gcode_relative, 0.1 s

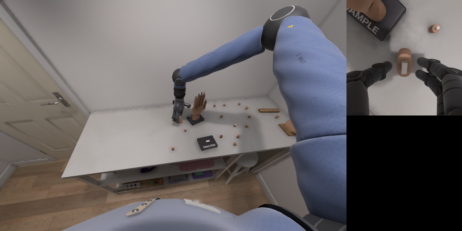R 748 -20 910, 0 -1 -100, -92 40 0, 52, tips 0 -38 177, 15 37 178, -15 37 178. Base. Camera 137 -1 1608, 66 3 -75, 4 -100 0

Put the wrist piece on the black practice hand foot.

G91 G1 X-0.1 Y0.0 Z-5.8 A0.0 B0.0 C0.0 S52.3
